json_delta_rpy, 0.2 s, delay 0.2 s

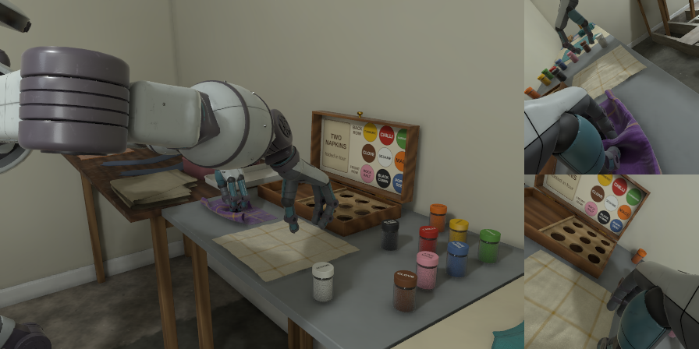R 665 -500 100, -1 1 -100, 100 -9 -1, 46, tips 21 25 153, 30 91 155, 6 92 155. L 709 -103 18, 0 -3 -100, 2 100 -3, 12, tips 23 -49 148, 30 -76 152, 6 -85 152. Base. Camera 23 -1224 497, 56 78 -28, 81 -59 -4

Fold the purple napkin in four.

{"right": {"grip": 0.39}, "left": {"position": {"x": 0.0, "y": 2.0, "z": -0.1}, "grip": 0.09, "thumb": {"thumb_x": -1.1, "thumb_y": 6.2, "thumb_z": 2.2}, "index": {"index_x": 0.0, "index_y": -2.9, "index_z": 0.8}}}
